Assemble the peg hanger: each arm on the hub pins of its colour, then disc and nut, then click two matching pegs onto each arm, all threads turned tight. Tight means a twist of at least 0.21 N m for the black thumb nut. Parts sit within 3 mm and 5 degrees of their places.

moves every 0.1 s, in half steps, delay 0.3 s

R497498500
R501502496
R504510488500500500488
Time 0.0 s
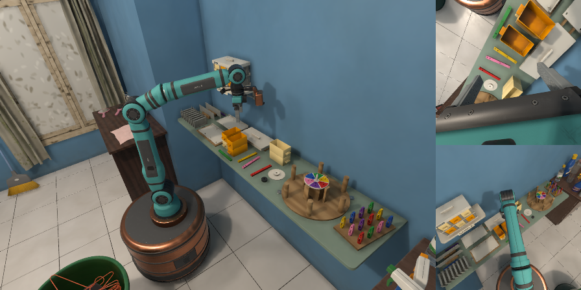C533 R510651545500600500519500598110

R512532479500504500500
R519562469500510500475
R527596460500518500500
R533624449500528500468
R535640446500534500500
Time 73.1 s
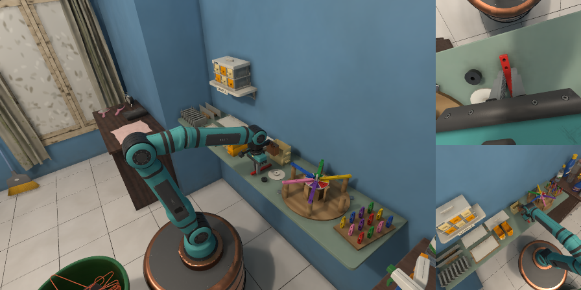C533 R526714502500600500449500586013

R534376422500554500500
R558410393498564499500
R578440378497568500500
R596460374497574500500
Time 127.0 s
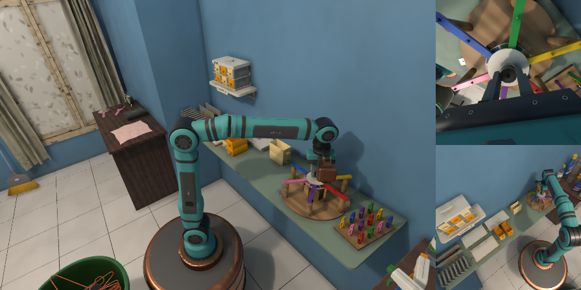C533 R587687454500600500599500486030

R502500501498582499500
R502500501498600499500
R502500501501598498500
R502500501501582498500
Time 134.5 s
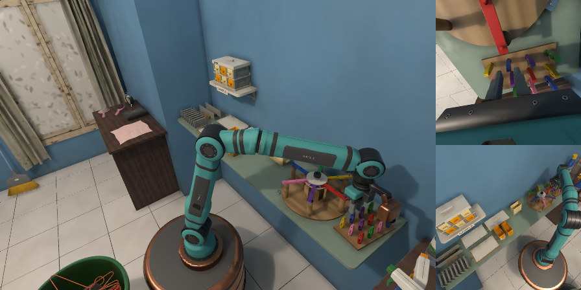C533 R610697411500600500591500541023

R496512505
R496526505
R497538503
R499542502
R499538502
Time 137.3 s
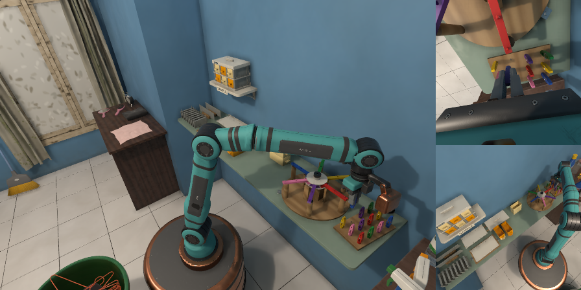C533 R606684413501600500591499541009

R414488633
R424490639502496501500
R436488646
R451490650
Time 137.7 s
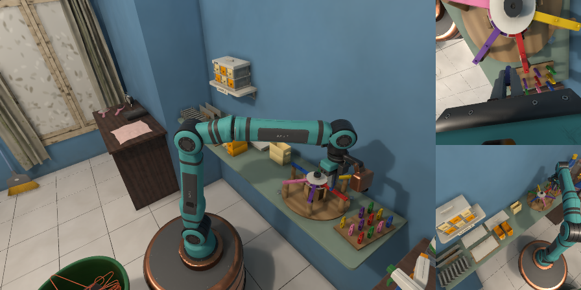C533 R589676430500600499591500542009

R471502648
R485516634503498500500
R496532597
R499538556
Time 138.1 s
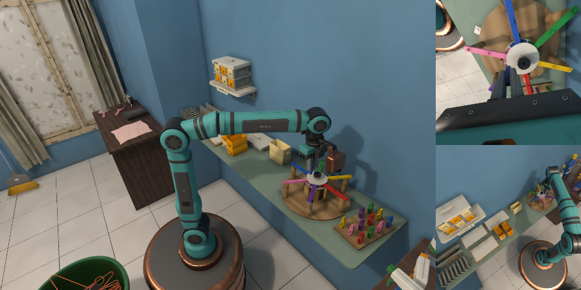C533 R577674455500600499590500544009

R500534523500500500500
R499524507500500500500
hold
hold
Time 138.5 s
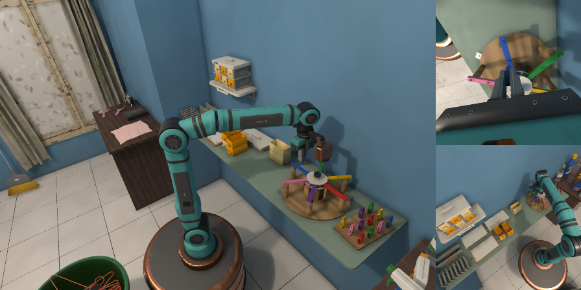C533 R576678473500600500590500544009

hold
hold
R497500500
R497504500
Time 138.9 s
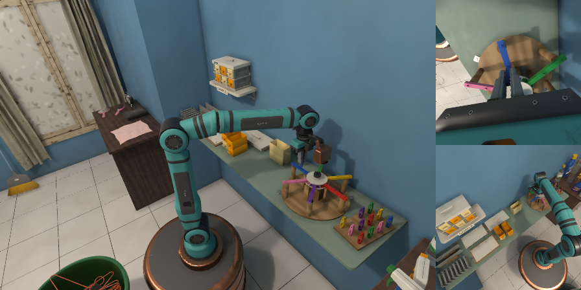C533 R576682475500600500590500544009

R497508500
R498512499
R498514499
R498516499
R497522500
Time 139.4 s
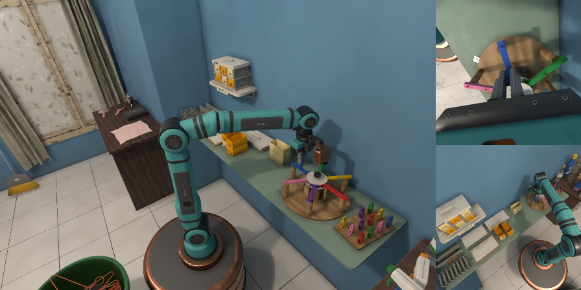C533 R576683475500600500590500544009

R497528500
R497524500
R497516500
R499508502
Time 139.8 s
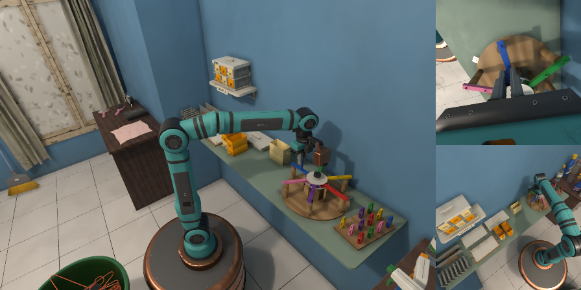C533 R575685474500600499590500544009

R499498502
R499496502
hold
hold
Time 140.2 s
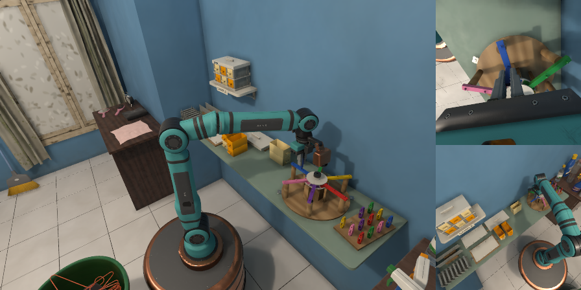C533 R576685474500600499590500544009

R497496500501500498510
hold
hold
hold
hold
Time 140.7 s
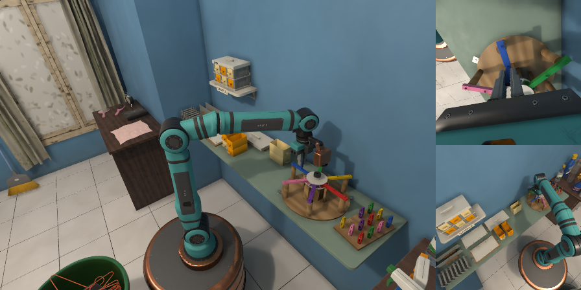C533 R576685474500600499590500544010

hold
R497494500
R497486500
R498474499
R500458497
R503426490
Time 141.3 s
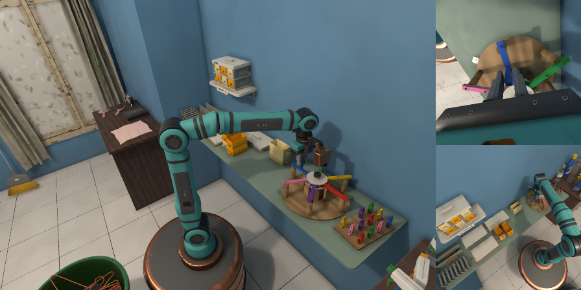C533 R575685475500600500590500544019

R510400475
R529406439
R549436401
R564476372500502500500
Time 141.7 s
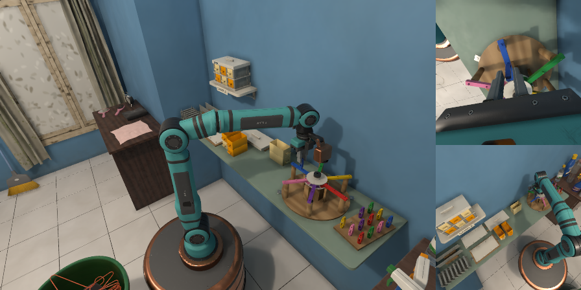C533 R576678474500600500590500544019

R571504360
R570518359
R570524359
R570524359498502499500
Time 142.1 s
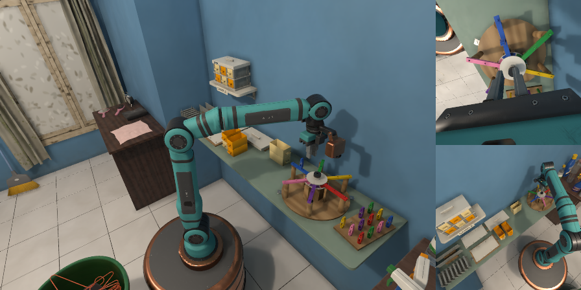C533 R583666460500600500590500544019

R571524357
R571524357498504499500
R570526359499502502503
R567536362499502502500
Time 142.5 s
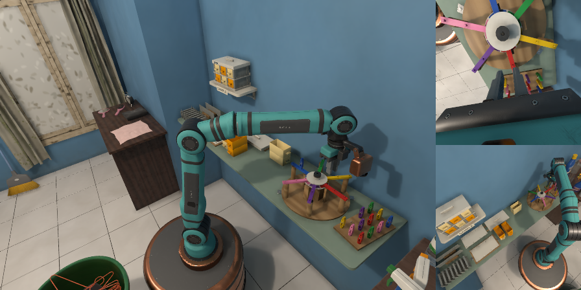C533 R596669436500600500590500543019

R565550368
R556578389498502499500
R543598414
R526598449
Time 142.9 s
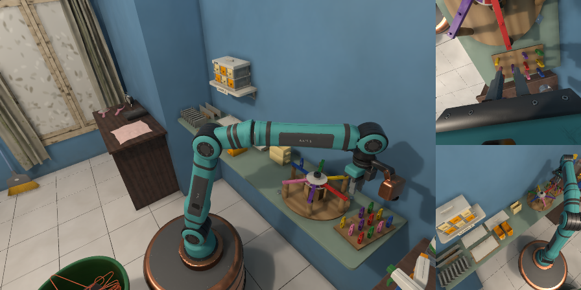C533 R608674411500600501591500542022

R511580473
R503552493
R500530500
hold
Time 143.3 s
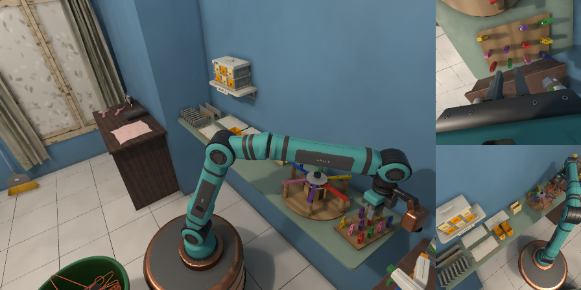C533 R617690394500600500591500541022

hold
hold
hold
hold
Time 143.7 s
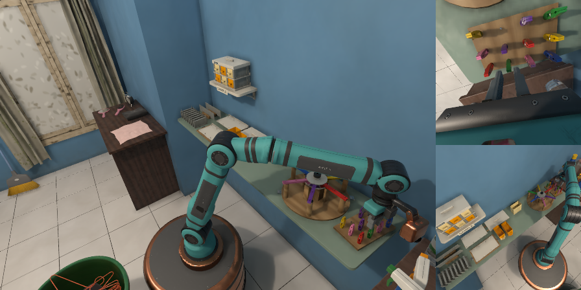C533 R618697393500600500591500541022

hold
R497498503
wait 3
R499504502
R499512502
R499526502
R499538502
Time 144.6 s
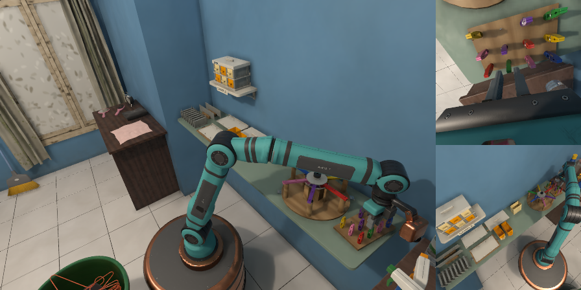C533 R618697393500600500591500541022

R499542502
R499538502
R499528502
R499518502
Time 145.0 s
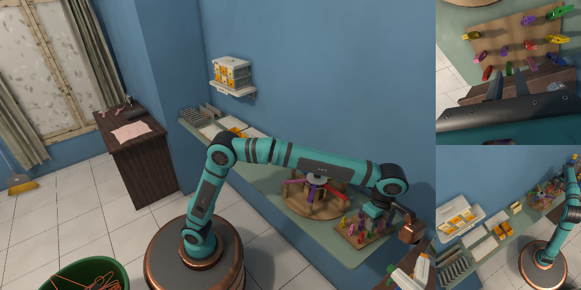C533 R618701393500600500591500541022

hold
hold
hold
R499498502500500500478
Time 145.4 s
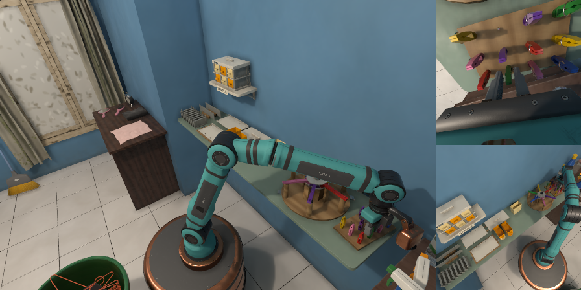C533 R618707393500600500591500541022

hold
hold
hold
hold
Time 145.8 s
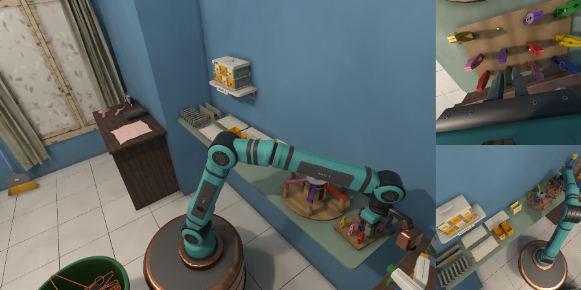C533 R618708393500600500591500541009

hold
R497492500
R497486500
R497474500
R499460502
R496426505
R492394509
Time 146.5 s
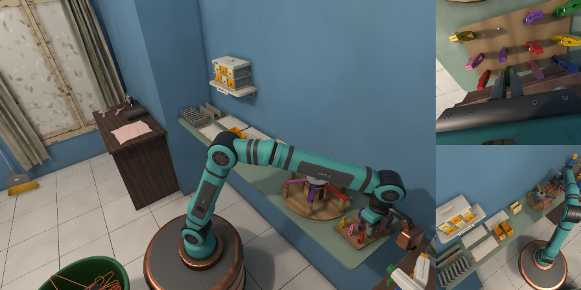C533 R618707393500600500591500541009

R481368521
R467366538
R445396571500498500500
R430436603
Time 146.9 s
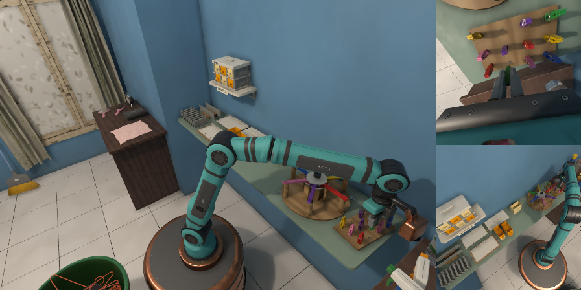C533 R617694394500600500591500541009

R427470629500498500500
R436484641500498500500
R449488646
R457488650502498501500
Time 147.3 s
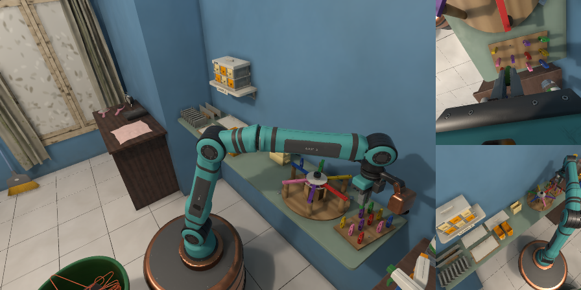C533 R608677406500600500591500542009

R465488652
R473490655502498501500
R484490657
R496492656501498498500
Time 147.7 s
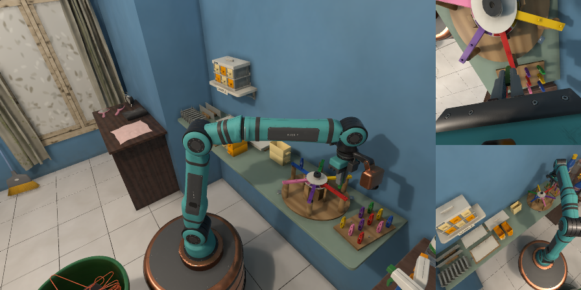C533 R599675432500600499590500543009

R506504646501498498500
R511518630
R511532591
R507536555
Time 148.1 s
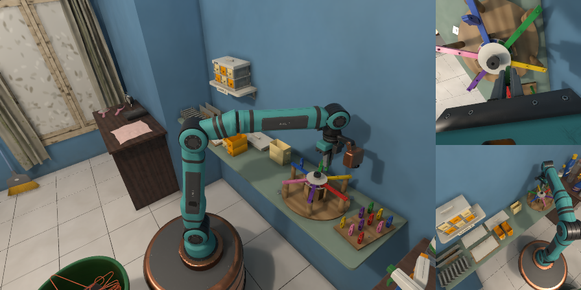C533 R597674459500600499590500544009

R504532521
R501522506
R500510500
hold
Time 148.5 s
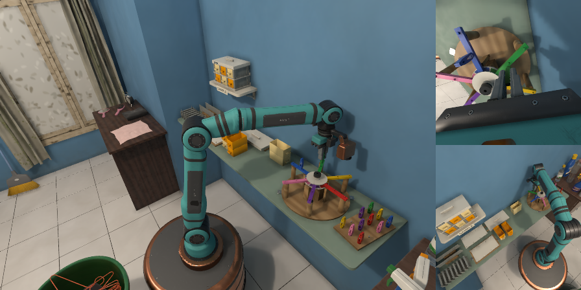C533 R598680474500600499590500544009

hold
hold
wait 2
R497498497
hold
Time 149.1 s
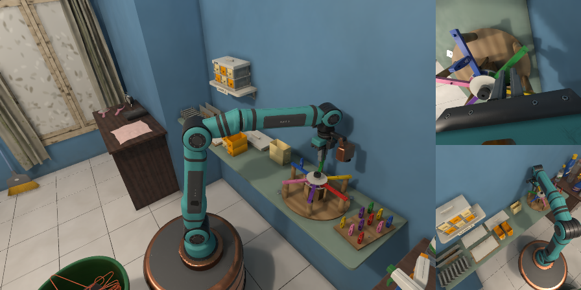C533 R599682475500600500590500544009

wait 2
R497500497
R497502497
R497506497
R498510499
R498514499
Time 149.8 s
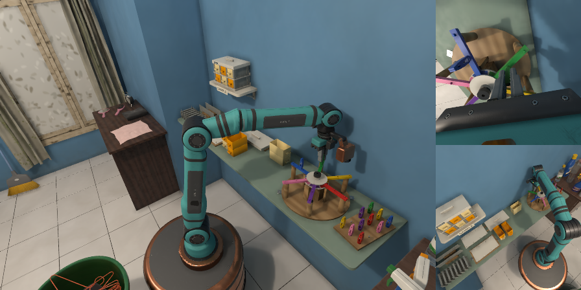C533 R599682475500600500590500544009

R498516499
R498520499
R498526499
R498524499
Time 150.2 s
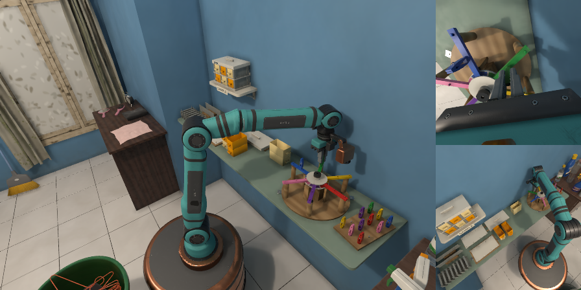C533 R599684474501600500590500544009

R498516499
R498508499
R498498499
R498496499
hold
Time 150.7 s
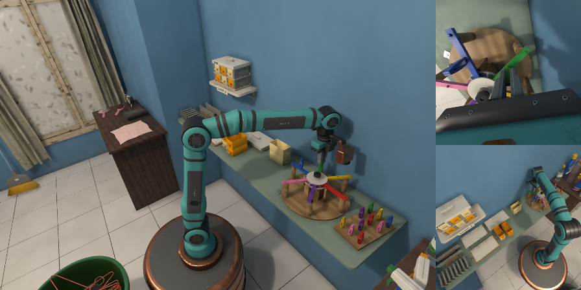C533 R599685475501600500590499544009

hold
R497496497500498500510
hold
hold
hold
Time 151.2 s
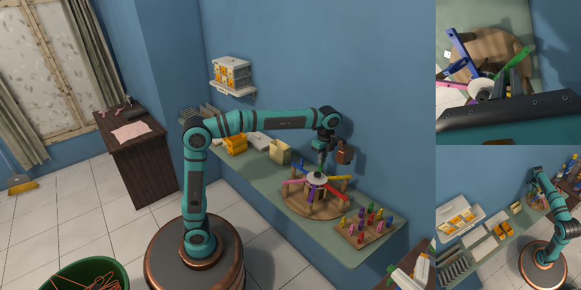C533 R599685475500600500590500544009

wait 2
R498492499
R498486499
R498472499
R497454500
R497416497
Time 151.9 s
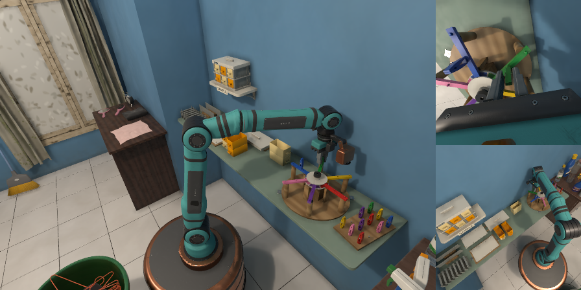C533 R599685474500600500589500545019

R494382488
R486366460500502500500
R476378427
R466426388
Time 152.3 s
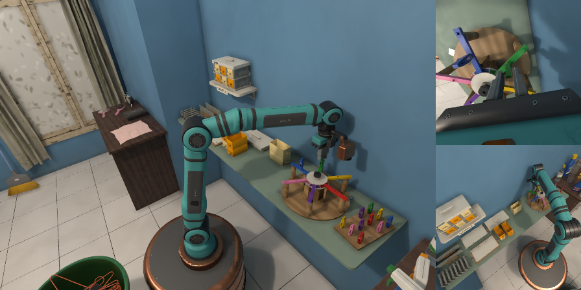C533 R599678474500600500589500545019

R465476359500502500500
R470514343
R479528337
R492534337500502500500
